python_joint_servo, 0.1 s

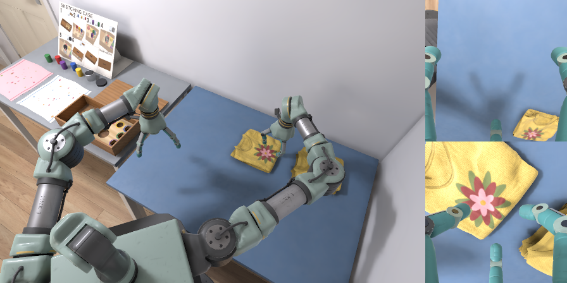R joints 94 82 -94 78 -120 105 -87, 414 -616 88, 6 4 -100, -65 -76 -7, 70, tips 0 -45 147, 36 21 146, -36 21 146. L joints 104 -12 -90 59 -115 116 31, 501 -146 199, 0 0 -100, 100 -3 0, 142, tips 0 82 146, 71 -41 146, -71 -41 146. Torso joints 299. Base. Camera -152 -132 1016, 57 -20 -79, -32 -95 1
right.servo_j([1.643, 1.431, -1.645, 1.363, -2.093, 1.829, -1.511])
right.gripper.move(0.070)
right.move_thumb(0.000, -0.045, 0.147)
right.move_index(0.036, 0.021, 0.146)
right.move_middle(-0.036, 0.021, 0.146)
left.servo_j([1.819, -0.214, -1.574, 1.023, -2.009, 2.021, 0.541])
left.gripper.move(0.142)
left.move_thumb(0.000, 0.082, 0.146)
left.move_index(0.071, -0.041, 0.146)
left.move_middle(-0.071, -0.041, 0.146)
torso.move(0.299)
base.move(0.000, 0.000, 0.000)

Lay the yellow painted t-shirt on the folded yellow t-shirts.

right.servo_j([1.642, 1.442, -1.643, 1.357, -2.087, 1.829, -1.527])
right.gripper.move(0.064)
right.move_thumb(0.000, -0.040, 0.147)
right.move_index(0.034, 0.020, 0.147)
right.move_middle(-0.034, 0.020, 0.147)
left.move_index(0.071, -0.041, 0.147)
